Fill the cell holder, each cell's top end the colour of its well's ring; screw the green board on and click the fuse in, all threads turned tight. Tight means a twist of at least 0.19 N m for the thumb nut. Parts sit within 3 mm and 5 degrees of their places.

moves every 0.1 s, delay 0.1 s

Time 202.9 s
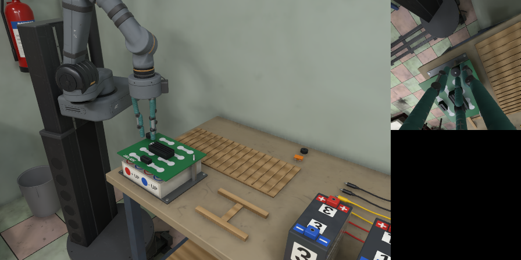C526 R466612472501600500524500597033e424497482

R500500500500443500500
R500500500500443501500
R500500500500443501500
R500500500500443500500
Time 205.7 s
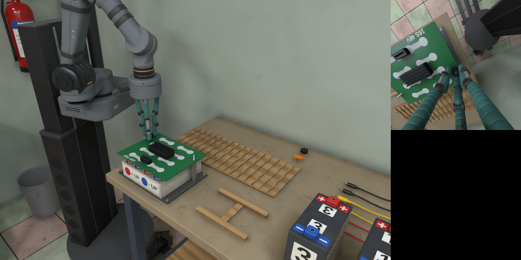C526 R466612472501600500420500560023e424498482

R500500501500557500500
R500500501500558500500
R500500501500558500500
R500500501500558500500
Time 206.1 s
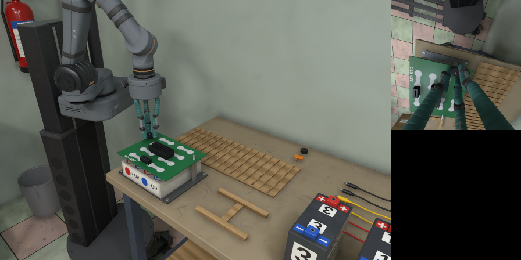C526 R466612472501600500494500600023e424497482

R500500501500558500500e499501500
R500500501500558500500
R500500501500558500500
R501500501500557501500
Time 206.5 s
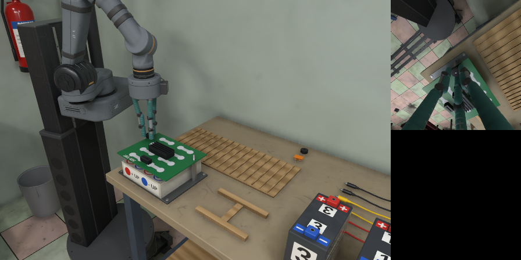C526 R466612472501600500573500568023e424497482

R501500501500557500500
R500500501500557500500
R500500501501558500500
R500500500500558500500e498501499
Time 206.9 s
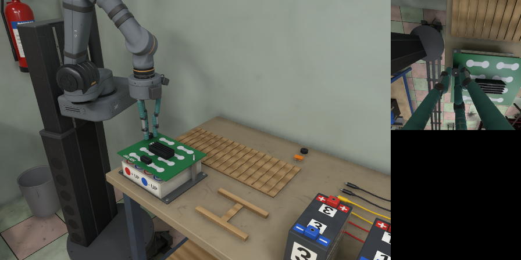C526 R466612472501600500599499489023e424497482

R501500501500558500500
R500500501500558500500
R501500500500558500500
R500500500500556500500
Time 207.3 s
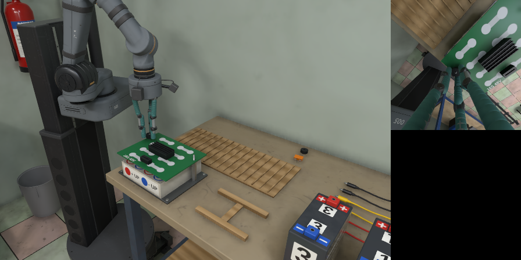C526 R466612472500600500555500417023e424497482

R500500500500549500500
R500500500500540500500
R500500501500527500500
R500500500500516500500
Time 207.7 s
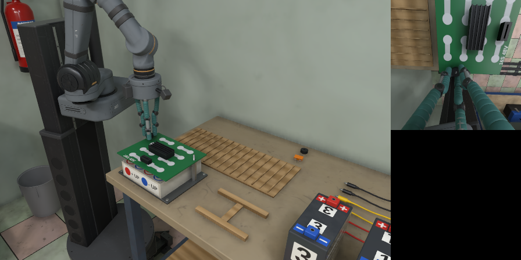C526 R466612472500600500499500400023e425497482

hold
R500500500500502500500
hold
hold
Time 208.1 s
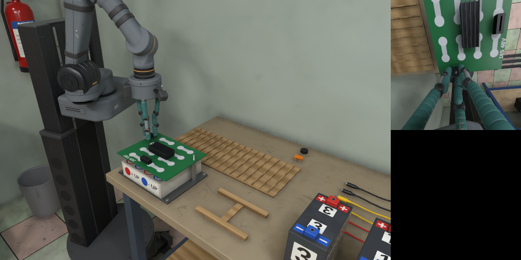C526 R466612472500600500492500400023e425497482

R500500500500498500510
R500500500500495500500
R500500500500491499500
R500500500500486499500
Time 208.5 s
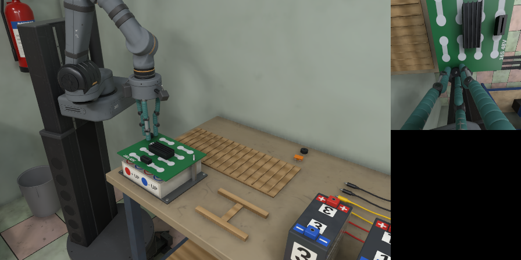C526 R466612472501600500499500400033e425497482

R500500500500476500500
R500500500500465500500
R501500500500454500500
R500500500500447500500
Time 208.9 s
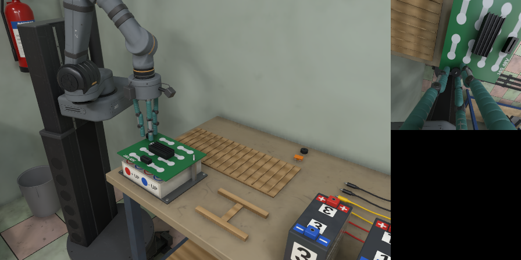C526 R466612472501600500548500412033e425497482

R500500500500443500500
R500500500500442500500
R500500500500442500500
R500500500500443500500
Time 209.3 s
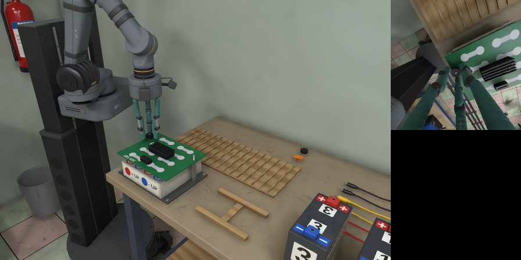C526 R466612472500600500598500479033e425497482

R500500500500443500500
R500500500500442500500
R500500500500442500500
R500500500500442500500
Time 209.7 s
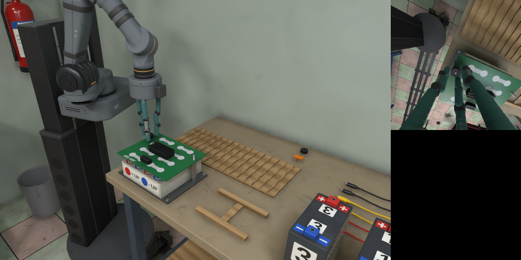C526 R466612472501600500579500561033e425497482

R500500500500443500500
R500500500500443500500
R500500500500442500500
R500500500500442500500
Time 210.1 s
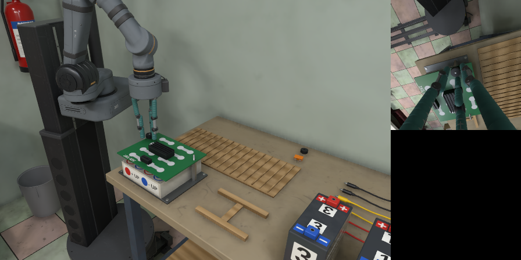C526 R466612472501600500504500600033e424497482

R500500500500442501500
R500500500500442501500
R500500500500443500500
R500500500500443500500
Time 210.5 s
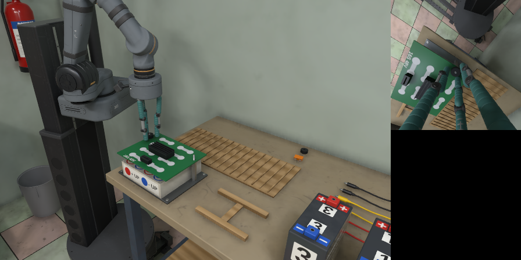C526 R466612472501600500426500568033e424497482

R500500500500442500500
R500500500500442500500
R500500500500443500500
R500500500500444500500
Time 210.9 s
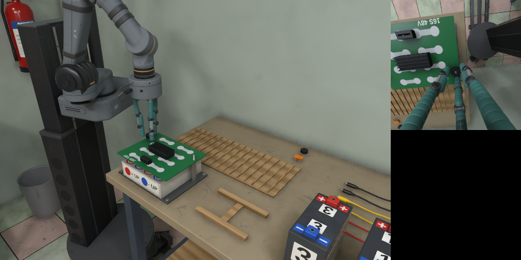C526 R466612472500600500401500487033e424497482

R500500500500451500500
R500500500500460500500
R500500500500473500500
R500500500500484500500
